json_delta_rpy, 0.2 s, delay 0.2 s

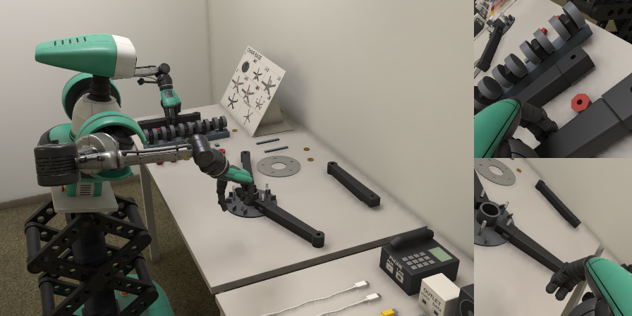R 348 -453 184, 0 0 -100, 96 27 0, 50, tips 15 14 124, 23 79 125, 6 79 125, -10 40 66, -22 39 60. L 413 518 24, 1 1 -100, 0 100 1, 26, tips 15 -27 124, 23 -67 125, 6 -67 125, -10 -42 56, -22 -41 51. Base. Camera -73 -1600 954, 31 83 -46, 93 -37 -3

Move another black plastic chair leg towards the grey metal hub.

{"left": {"position": {"x": 0.2, "y": -0.1, "z": 29.5}, "grip": 0.11}}
